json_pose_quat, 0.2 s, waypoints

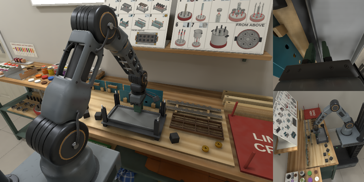R 474 -65 63, -1 0 -100, -100 -1 1, 22. Base. Camera -120 -298 560, 79 32 -52, 36 -93 -3
{"arm": {"position": [0.474, -0.065, 0.063], "rotation": [0.004, 0.711, -0.703, -0.002], "gripper": 0.022}, "base": [0.000, 0.000, 0.000]}

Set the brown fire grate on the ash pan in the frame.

{"arm": {"position": [0.471, -0.072, 0.088]}}
